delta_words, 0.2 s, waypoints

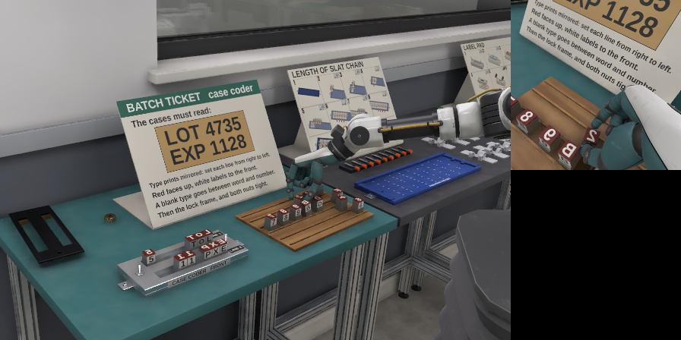R 136 596 1279, -22 91 -34, -84 -1 54, 13, tips 15 27 124, 15 67 126, 6 43 74, -10 40 66, -21 39 59. Base. Camera 637, 2 38 92, 100 -5 0

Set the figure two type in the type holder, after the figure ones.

R right 0 close 7t500504500i500494500m500500500r500500499l500500500 B500500500
